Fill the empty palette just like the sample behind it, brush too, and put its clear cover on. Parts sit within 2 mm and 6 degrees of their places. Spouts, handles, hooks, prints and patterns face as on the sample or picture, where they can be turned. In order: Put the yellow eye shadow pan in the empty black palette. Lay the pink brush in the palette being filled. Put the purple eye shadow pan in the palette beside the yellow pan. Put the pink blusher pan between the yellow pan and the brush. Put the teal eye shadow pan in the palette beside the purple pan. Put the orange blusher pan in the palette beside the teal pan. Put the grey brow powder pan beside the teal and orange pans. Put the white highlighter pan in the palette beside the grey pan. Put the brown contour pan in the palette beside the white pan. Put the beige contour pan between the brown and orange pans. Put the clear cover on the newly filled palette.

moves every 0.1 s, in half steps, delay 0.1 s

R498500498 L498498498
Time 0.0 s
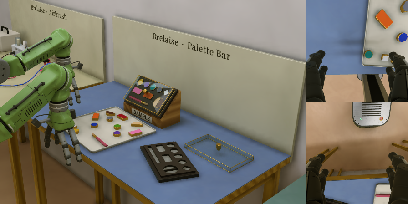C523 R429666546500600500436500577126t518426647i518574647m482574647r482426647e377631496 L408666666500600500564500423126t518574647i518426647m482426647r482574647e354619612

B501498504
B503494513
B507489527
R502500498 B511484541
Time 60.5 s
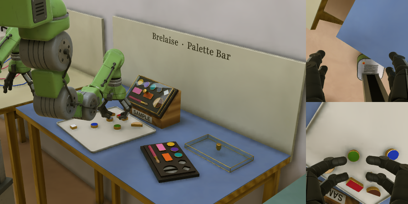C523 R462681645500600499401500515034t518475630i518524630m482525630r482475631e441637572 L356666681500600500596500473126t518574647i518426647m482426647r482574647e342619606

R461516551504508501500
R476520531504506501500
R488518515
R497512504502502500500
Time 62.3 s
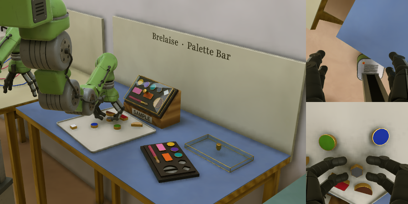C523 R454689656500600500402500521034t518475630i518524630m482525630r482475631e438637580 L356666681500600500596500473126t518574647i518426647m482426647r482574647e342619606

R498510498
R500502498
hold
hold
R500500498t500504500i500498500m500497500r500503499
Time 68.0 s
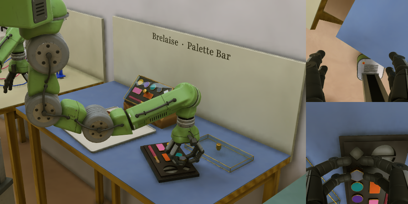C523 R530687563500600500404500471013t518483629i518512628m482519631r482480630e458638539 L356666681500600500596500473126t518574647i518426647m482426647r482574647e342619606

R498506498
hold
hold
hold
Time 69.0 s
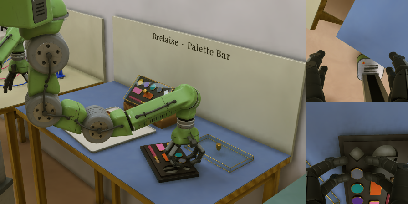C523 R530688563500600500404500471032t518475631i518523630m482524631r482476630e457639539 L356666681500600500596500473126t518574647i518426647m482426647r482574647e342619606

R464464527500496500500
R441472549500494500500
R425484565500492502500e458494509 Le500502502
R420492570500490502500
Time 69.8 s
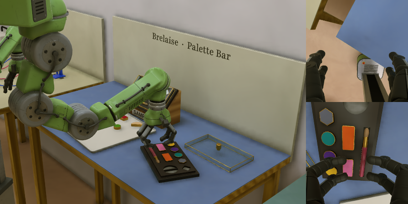C523 R504681586501600500407501462036t518474631i518526630m482526631r482474630e445637541 L356666681500600500596500473126t518574647i518426647m482426647r482574647e342619607

R416498571502490502500
R416498569502490502500
R416500569500492502500
R414500569500492500500
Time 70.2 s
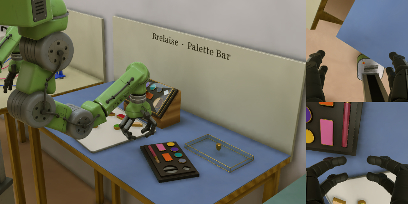C523 R487681601500600500410500456036t518474631i518526630m482526631r482474630e440638543 L356666681500600500596500473126t518574647i518426647m482426647r482574647e342619606

R412498567502490500500
R413498563502490502500
R411498561502492502500
R407498558502492500500
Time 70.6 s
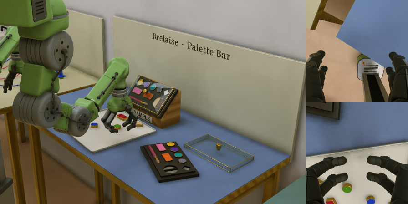C523 R468681616501600499413500450036t518474631i518526630m482526631r482474630e437639548 L356666681500600500596500473126t518574647i518426647m482426647r482574647e342619606

R404500554502490502500
R403498550502490502500
R401498545502492502500
R400498539502492500500
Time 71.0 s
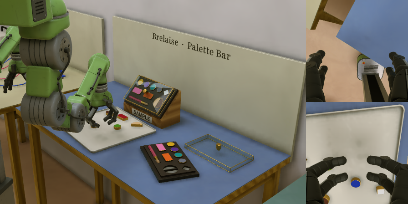C523 R448681627501600500417500444036t518474631i518526630m482526631r482474630e433640554 L356666681500600500596500473126t518574647i518426647m482426647r482574647e342619606

R403500533502490500500
R409506528502492502500
R426512524500494502500
R443516519500494502500
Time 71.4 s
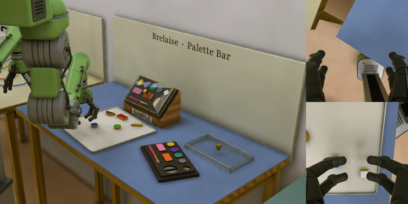C523 R428682634501600500420500440036t518474631i518526630m482526631r482474630e428640559 L356666681500600500596500473126t518574647i518426647m482426647r482574647e342619606

R466520510
R483518504
R496510499
hold
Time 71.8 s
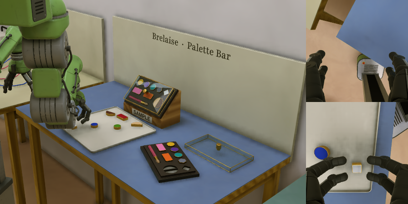C523 R422686637500600499422500438036t518474631i518526630m482526631r482474630e426641562 L356666681500600500596500473126t518574647i518426647m482426647r482574647e342619606

hold
hold
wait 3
R503500496
hold
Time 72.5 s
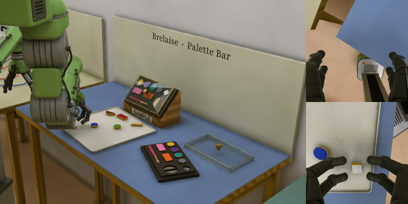C523 R422686637500600500422500438036t518474631i518526630m482526631r482474630e426642562 L356666681500600500596500473126t518574647i518426647m482426647r482574647e342619606

hold
hold
R500512498t500503500i500499500m500499500r500501500
R500522498t500505499i500496499m500496499r500504499
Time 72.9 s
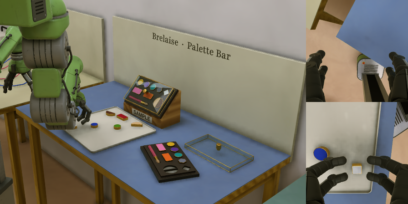C523 R422686637500600500422500438036t518474631i518526630m482526631r482474630e426642562 L356666681500600500596500473126t518574647i518426647m482426647r482574647e342619606

R500524498t500503500i500498500m500498500r500502500
R500518498t500501499i500498499m500498499r500502499
Rt500502499i500496499m500496499r500504499
R500502498m500496498
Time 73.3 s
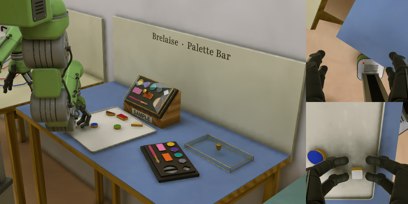C523 R422691637500600499422500438030t518478631i518524630m482524630r482476630e426644561 L356666681500600500596500473126t518574647i518426647m482426647r482574647e342619606

Rt500503499i500496499m500496499r500504499
Rt500498501i500502501m500502501r500499501
Rt500500501i500499501m500499502r500501501
Rt500503501i500497501m500497501r500503501
R500500498i500496501m500496501r500504501
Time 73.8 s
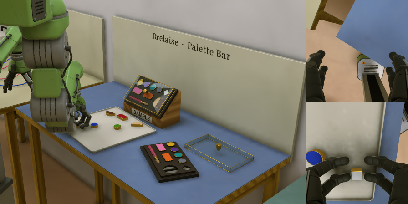C523 R422692637500600500422500438027t518479630i518521630m482521630r482479630e426644561 L356666681500600500596500473126t518574647i518426647m482426647r482574647e342619606

Rt500505500i500496500m500495500r500504500
R500500498t500501500i500499500m500500501r500500501
Rt500500499i500498498m500497498r500503498
Rt500500499i500496498m500495498r500505498
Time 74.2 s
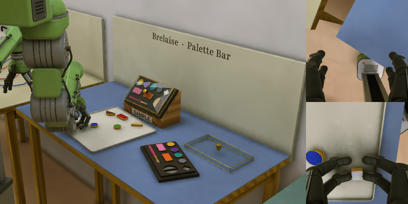C523 R422692637500600500422500438018t518483630i518517630m482518631r482481631e426644561 L356666681500600500596500473126t518574647i518426647m482426647r482574647e342619606

Rm500495497
Rt500502499i500496499m500494498r500506498
hold
R500496498
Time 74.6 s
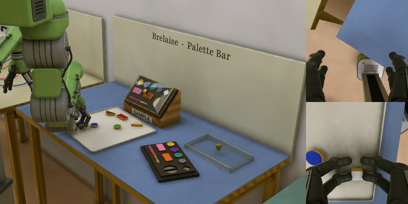C523 R422692637500600500422500438013t518484629i518513628m482517630r482482630e426644561 L356666681500600500596500473126t518574647i518426647m482426647r482574647e342619606

R502478498
R507458495502498500500
R532450484500496500500
R560456472500494500500
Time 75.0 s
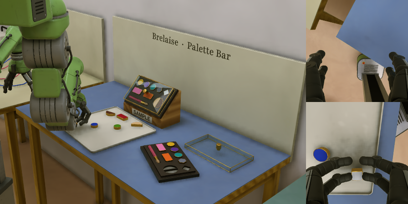C523 R423686636500600501422500437011t518485629i518512628m482517630r482482630e426643561 L356666681500600500596500473126t518574647i518426647m482426647r482574647e342619606

R586470463500492500500
R598486459500492500500
R603496457498492500500
R603500457498490500500
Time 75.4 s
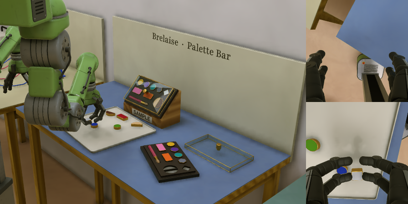C523 R441681629499600501426500433011t518485629i518512628m482517630r482482630e430640556 L356666681500600500596500473126t518574647i518426647m482426647r482574647e342619606

R603500455498490498500
R601500455500492498500
R599498453500492498500
R600498449498492498500
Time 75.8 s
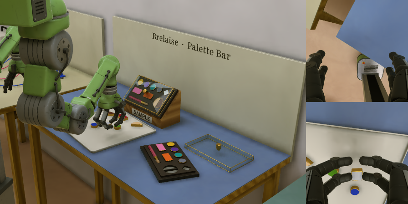C523 R463681620499600501430500428011t518485629i518512628m482517630r482482630e435639551 L356666681500600500596500473126t518574647i518426647m482426647r482574647e342619606

R598500445498490498500
R595500442500490498500
R591500438500492498500
R588498433500492500500
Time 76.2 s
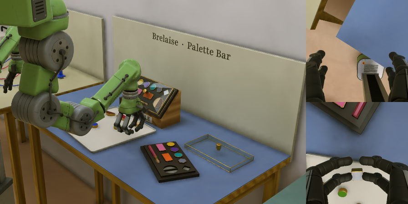C523 R483681608500600501435500424011t518485629i518512628m482517630r482482630e440638547 L356666681500600500596500473126t518574647i518426647m482426647r482574647e342619606

R586498431498492498500
R582498428498492498500
R581498424498492498500
R577498422500490498500
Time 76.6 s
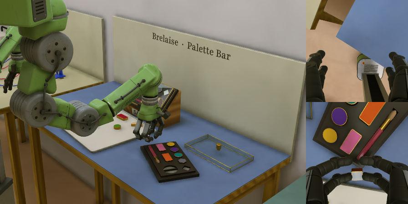C523 R501681594499600500440500420011t518485629i518512628m482517630r482482630e444636544 L356666681500600500596500473126t518574647i518426647m482426647r482574647e342619606

R574500417500490500500
R570500415498492500500
R570498415498492498500
R570498417500492498500
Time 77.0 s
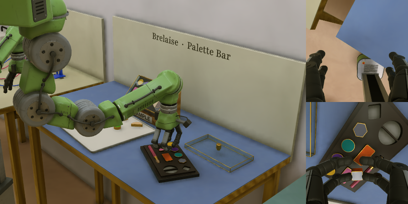C523 R517681576499600500445500416011t518485629i518512628m482517630r482482630e450634541 L356666681500600500596500473126t518574647i518426647m482426647r482574647e342619606

R565500420500492498500
R560504425498492498500
R549508438498494498500
R539512451498494498500
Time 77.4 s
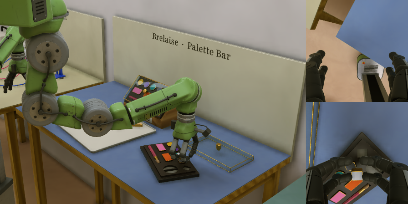C523 R531682560500600500450500413011t518485629i518512628m482517630r482482630e458633538 L356666681500600500596500473126t518574647i518426647m482426647r482574647e342619607

R522516469
R510516483500498500500
R501510494
R498502498
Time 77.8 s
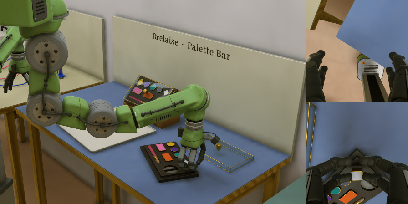C523 R536685554499600500452500412011t518485629i518512628m482517630r482482630e461633537 L356666681500600500596500473126t518574647i518426647m482426647r482574647e342619607

hold
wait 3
R496498499
hold
R496498499
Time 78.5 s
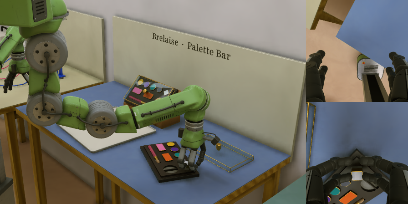C523 R536686554500600500452500412011t518485629i518512628m482517630r482482630e461633537 L356666681500600500596500473126t518574647i518426647m482426647r482574647e342619607

hold
hold
R496502499
R496506499
R498510498
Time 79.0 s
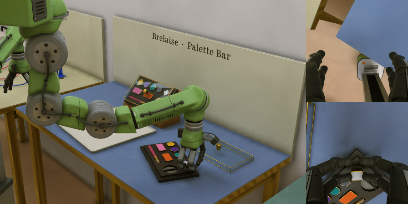C523 R535686555500600500452500412011t518485629i518512628m482517630r482482630e461633537 L356666681500600500596500473126t518574647i518426647m482426647r482574647e342619607

R498510498
R498508498
R498504500
hold
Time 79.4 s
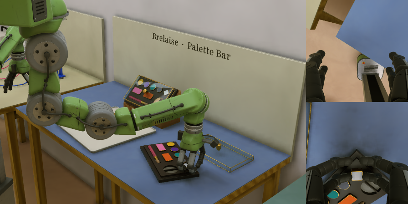C523 R536688555500600500452500412011t518485629i518512628m482517630r482482630e461634537 L356666681500600500596500473126t518574647i518426647m482426647r482574647e342619607

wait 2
Rt500499500i500501500m500496498r500504498
R498496498t500496501i500505501m500500499r500500499
Rt500492502i500510502m500505500r500495500
R496494499t500492501i500511502m500506500r500494500
R494480503t500495501m500506501r500494501
